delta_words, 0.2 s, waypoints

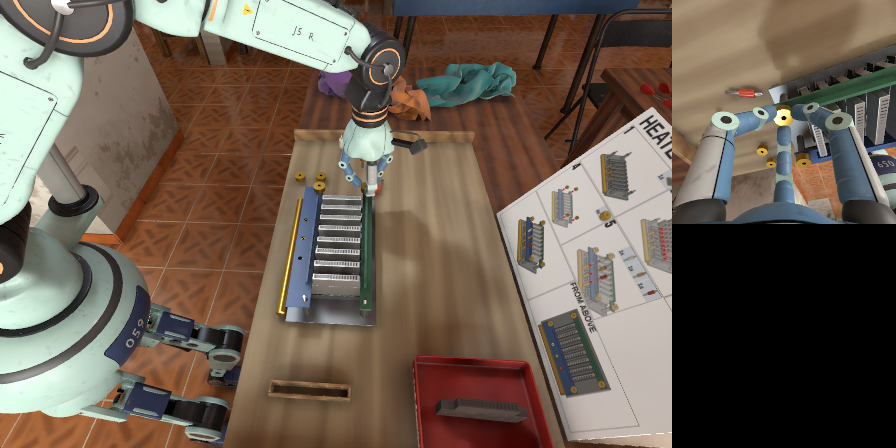R 47 471 493, 1 100 0, -81 0 -59, 20, tips 0 -18 146, 16 8 146, -16 9 146. Base. Camera 566, -3 77 64, 100 3 0

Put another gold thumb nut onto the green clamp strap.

R up 7 ccw 35 open 4t500498500i503502500m498501500 B500500500
